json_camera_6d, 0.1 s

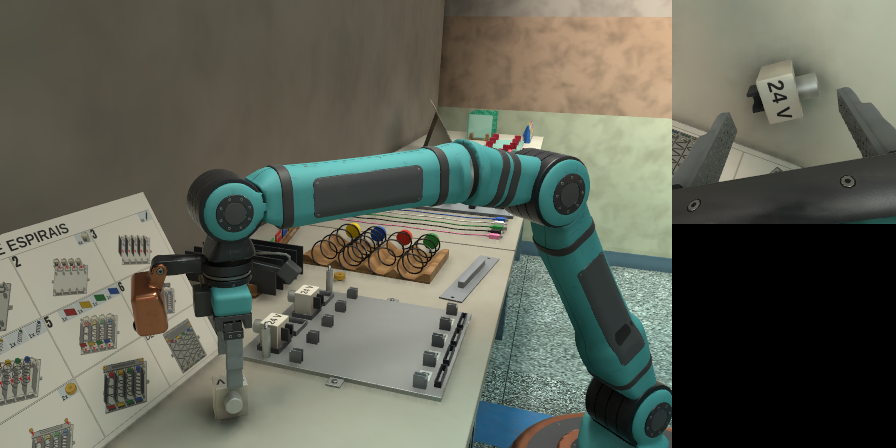R -148 191 833, -2 96 27, 30 27 -92, 86. Base. Camera 1348, 2 -96 -27
{"arm": {"position": [-0.148, 0.191, 0.833], "rotation": [0.953, -0.062, 0.295, 0.301, 0.268, -0.915], "gripper": 0.086}, "base": [0.000, 0.000, 0.000]}

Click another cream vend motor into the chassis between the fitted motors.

{"arm": {"position": [-0.148, 0.191, 0.833], "rotation": [0.953, -0.063, 0.295, 0.301, 0.269, -0.915], "gripper": 0.086}, "base": [0.000, 0.000, 0.000]}
